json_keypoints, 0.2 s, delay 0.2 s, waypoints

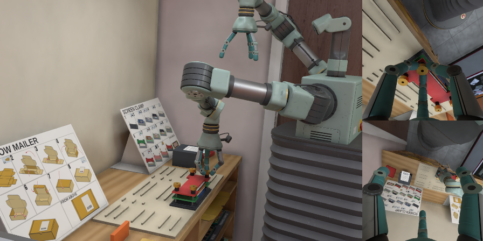R 381 1 512, 0 0 -100, 0 100 0, 142, tips 0 -82 147, 71 41 147, -71 41 147. L 393 206 89, 0 0 -100, -99 -11 0, 19, tips 0 17 146, 15 -8 145, -16 -8 145. Base. Camera -282 1517 577, 51 -84 -20, -85 -53 6
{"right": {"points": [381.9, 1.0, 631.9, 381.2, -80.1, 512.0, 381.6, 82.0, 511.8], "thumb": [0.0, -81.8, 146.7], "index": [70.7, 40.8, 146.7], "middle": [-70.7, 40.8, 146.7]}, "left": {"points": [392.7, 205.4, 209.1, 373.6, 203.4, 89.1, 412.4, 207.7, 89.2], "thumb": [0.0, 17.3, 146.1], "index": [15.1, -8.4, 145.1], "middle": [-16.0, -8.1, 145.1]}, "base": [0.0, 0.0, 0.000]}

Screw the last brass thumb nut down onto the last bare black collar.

{"right": {"points": [382.1, 1.2, 632.0, 381.6, -79.8, 512.0, 382.0, 82.3, 512.0]}, "left": {"points": [392.5, 205.5, 209.1, 383.4, 213.0, 89.1, 402.6, 198.1, 89.2], "thumb": [0.0, 6.9, 142.0], "index": [4.5, -2.4, 139.9], "middle": [-6.7, -1.8, 140.1]}, "base": [0.3, 0.0, 0.000]}
